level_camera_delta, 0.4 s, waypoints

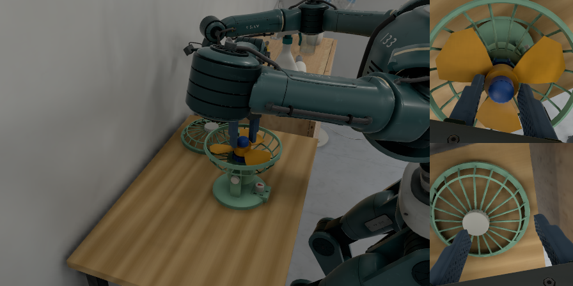R -2 516 1027, 0 100 0, 34 0 94, 74. L 71 474 725, 0 100 0, 90 0 45, 40. Base. Camera 633, 1 56 83, 100 -1 0

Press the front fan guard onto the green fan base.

R500514461 L501468490500500500540 B500500500
